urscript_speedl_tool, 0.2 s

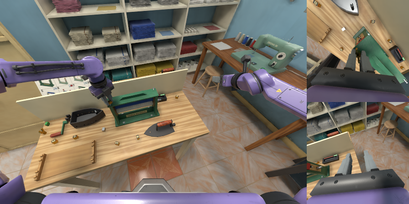R 349 380 477, -9 57 82, 99 0 11, 38. L -242 462 388, 1 100 0, 61 0 79, 17. Base. Head 0 50. Camera 705, 0 77 64, 100 0 0

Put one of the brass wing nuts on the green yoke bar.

speedl(in_tool([0.000, 0.000, 0.000, 0.00, 0.00, 0.00]), a=5) # right
rq_move(152) # right
speedl(in_tool([0.000, 0.002, 0.021, 0.00, 0.00, 0.00]), a=5) # left
rq_move(255) # left
set_base([0.000, 0.000, 0.00])
set_head([0.00, 0.00])
